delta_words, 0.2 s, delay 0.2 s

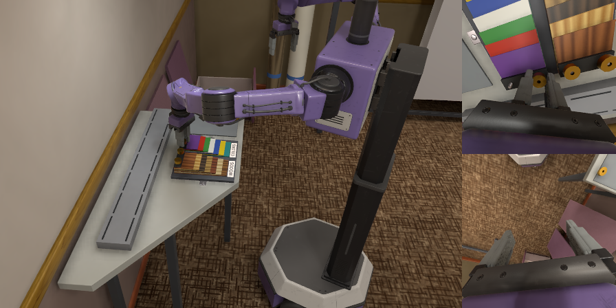R 234 677 1553, 0 100 0, -91 -1 -42, 94. L -158 871 1160, 0 100 0, -51 0 -86, 25. Base. Camera 935, 1 63 78, 100 -2 0

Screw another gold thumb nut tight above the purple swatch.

R right 0 L left 1 cw 61 close 10 B500500500
